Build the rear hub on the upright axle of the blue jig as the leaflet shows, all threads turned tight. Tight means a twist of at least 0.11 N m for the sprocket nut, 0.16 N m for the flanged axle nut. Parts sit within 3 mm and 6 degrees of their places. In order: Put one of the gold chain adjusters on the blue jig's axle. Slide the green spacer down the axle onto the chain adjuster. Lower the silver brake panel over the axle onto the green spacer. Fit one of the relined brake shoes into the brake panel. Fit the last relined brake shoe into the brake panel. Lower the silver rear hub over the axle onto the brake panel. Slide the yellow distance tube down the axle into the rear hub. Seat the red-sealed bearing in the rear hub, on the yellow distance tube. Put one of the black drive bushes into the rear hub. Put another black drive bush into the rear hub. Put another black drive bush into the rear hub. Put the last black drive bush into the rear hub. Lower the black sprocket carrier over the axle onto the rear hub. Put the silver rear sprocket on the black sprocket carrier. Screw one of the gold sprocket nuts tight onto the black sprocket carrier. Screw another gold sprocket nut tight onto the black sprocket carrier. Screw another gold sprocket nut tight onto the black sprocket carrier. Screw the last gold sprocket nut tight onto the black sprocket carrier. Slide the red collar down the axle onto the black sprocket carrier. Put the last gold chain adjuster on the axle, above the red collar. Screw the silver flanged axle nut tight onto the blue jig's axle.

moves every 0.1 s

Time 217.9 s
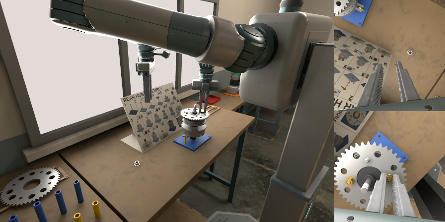C523 R546602480499600500596501473013e589534553 L477574448500600500488500401027e446487371

R501499500500578501500
R501499500500578501500
R501499500500577501500
R501499500500577500500
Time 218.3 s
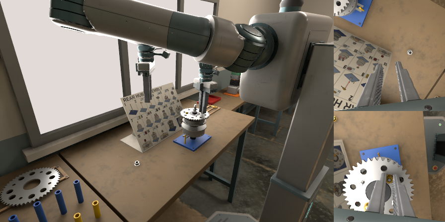C523 R546602480500600501541501409013e590541551 L477574448500600500488500401027e446487371

R501499500500577500500
R501499500500577500500e504521494
R502499500500577501500
R502499500500577501500
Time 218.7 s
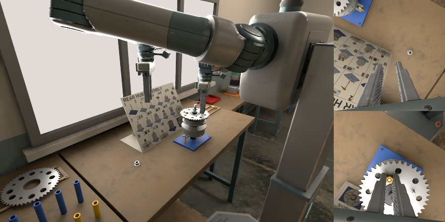C523 R546602480500600501456501410013e591549549 L477574448500600500488500401027e446487371

R502499500500578500500
R502499500500578500500
R502499500500577500500
R502499500500570500500
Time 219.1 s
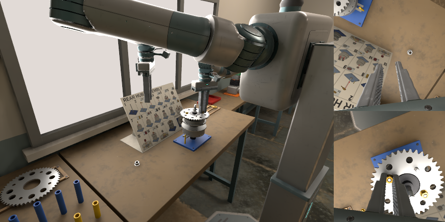C523 R546602480501600500403501476013e593558546 L477574448500600500488500401027e446487371

R502499499500548500500
hold
R502499499500509500500
hold
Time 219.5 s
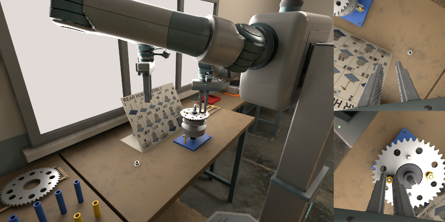C523 R546602480501600500402501518013e594562544 L477574448500600500488500401027e446487371

hold
R501499500500500499510
R501499500500500499509
hold
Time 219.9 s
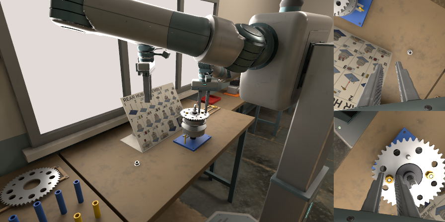C523 R546602480501600500402501518022e594562544 L477574448500600500488500401027e446487371

hold
R502499499500499500500
R502499499500484501500e496473513
R501499499500463501500e489438525
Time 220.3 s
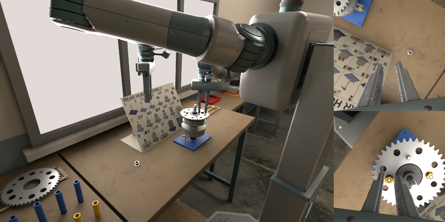C523 R546602480501600500401501515022e593561544 L477574448500600500488500401027e446487371

R501499501500444500500e487427527
R502499501500435500500
R502499501499432499500
R502498500499431500500
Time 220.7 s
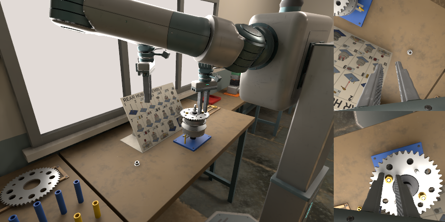C523 R546602480501600501413501451022e589541551 L477574448500600500488500401027e446487371

R501498500499431500500e497477505
R501499499500431500500
R501499499500431500500
R502499499500430500500
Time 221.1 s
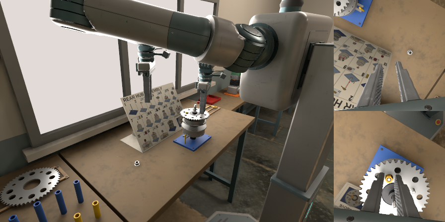C523 R546602480500600502473502404022e588534552 L477574448500600500488500401027e446487371

R502499499499430500500
R502499500500430500500e499480504
R501499500499431500500
R501499500500431500500
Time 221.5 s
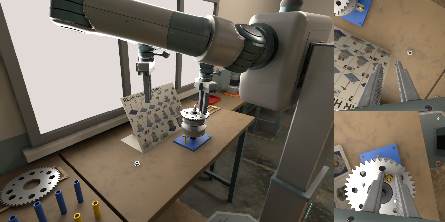C523 R546602480499600501549501413022e587528553 L477574448500600500488500401027e446487371

R501499499500431500500
R502499499500431500500
R502499500500446500500e499484502
R502499500500467500478
